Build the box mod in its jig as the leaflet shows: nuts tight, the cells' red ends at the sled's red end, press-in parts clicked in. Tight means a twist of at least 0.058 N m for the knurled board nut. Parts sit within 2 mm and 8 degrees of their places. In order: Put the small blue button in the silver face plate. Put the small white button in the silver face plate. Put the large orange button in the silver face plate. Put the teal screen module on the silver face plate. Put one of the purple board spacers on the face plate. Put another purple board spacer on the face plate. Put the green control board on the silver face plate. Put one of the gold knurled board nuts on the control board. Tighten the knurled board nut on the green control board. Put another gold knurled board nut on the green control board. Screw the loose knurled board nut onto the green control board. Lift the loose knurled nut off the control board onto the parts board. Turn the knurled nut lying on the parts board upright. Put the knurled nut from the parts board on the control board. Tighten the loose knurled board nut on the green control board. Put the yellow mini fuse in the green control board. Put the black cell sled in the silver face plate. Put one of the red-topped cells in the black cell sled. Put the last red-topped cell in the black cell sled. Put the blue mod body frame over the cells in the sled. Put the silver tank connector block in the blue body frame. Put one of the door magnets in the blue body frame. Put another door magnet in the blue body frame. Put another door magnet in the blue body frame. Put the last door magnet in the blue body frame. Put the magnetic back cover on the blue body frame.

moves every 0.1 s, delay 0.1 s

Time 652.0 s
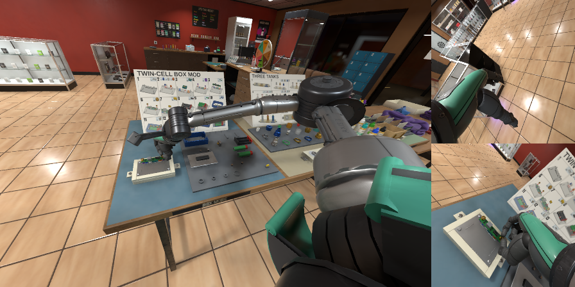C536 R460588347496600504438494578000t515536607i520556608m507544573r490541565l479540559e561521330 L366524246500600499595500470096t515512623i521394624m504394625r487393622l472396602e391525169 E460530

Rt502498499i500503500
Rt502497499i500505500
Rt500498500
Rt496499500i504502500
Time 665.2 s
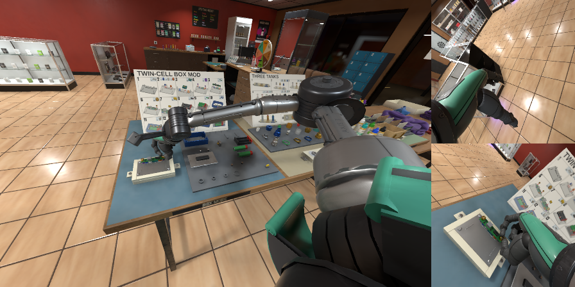C536 R460588347496600504438494578000t512537606i524554608m507544573r490541565l479540559e561521330 L365524246500600499595500470096t515512623i521394624m504394625r487393622l472396602e391525169 E460530

Ri497496498
Rt505504498
hold
Rt502500500i500501500
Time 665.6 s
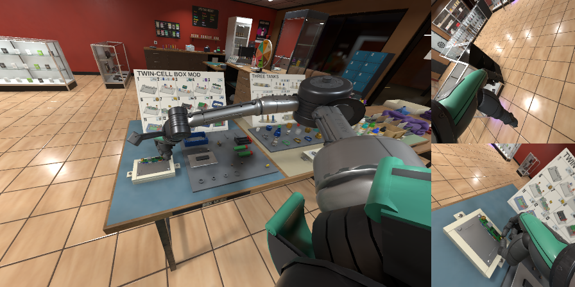C536 R460588347496600504438494578000t517536606i519556608m507544573r490541565l479540559e561521330 L366524246500600499595500470096t515512623i521394624m504394625r487393622l472396602e391525169 E460530

Rt502498499i500503499
Rt502497499i500505499
Rt499497500i501504500
Rt495499500i504501500
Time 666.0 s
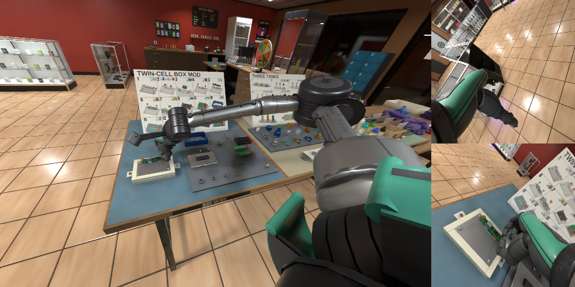C536 R460588347496600503438495578002t519535605i519558607m507544573r490541565l479540559e561521330 L365524246500600499595500470096t515512623i521394624m504394625r487393622l472396602e391525169 E460530

Rt491501500i507498500
Rt491502500i508496500
Rt494503500i504496500
R500500500t500504500i500495500
